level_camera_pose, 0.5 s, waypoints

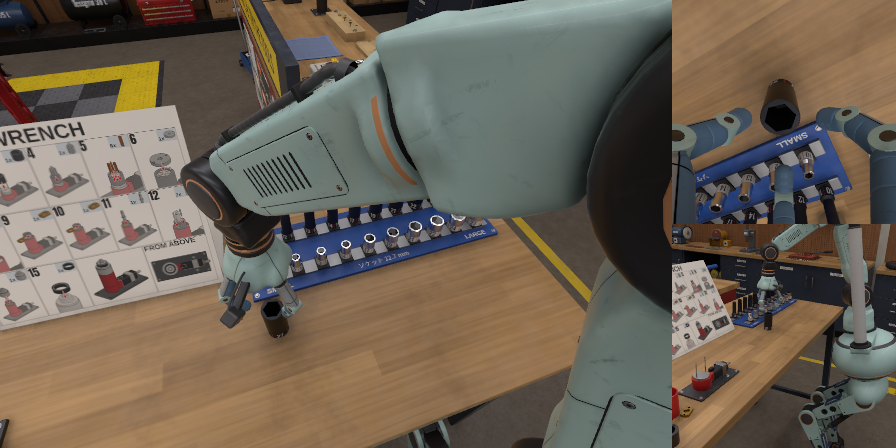R -108 471 254, -1 100 1, -78 -1 63, 62, tips 0 -39 147, 34 19 147, -34 19 146. Base. Camera 565, 0 75 66, 100 0 0
R473618314499600501422499563062t500500500i500500500m500500500 B500500500

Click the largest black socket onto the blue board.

R473618311499600500422499563061t500503500i498499500m502498500
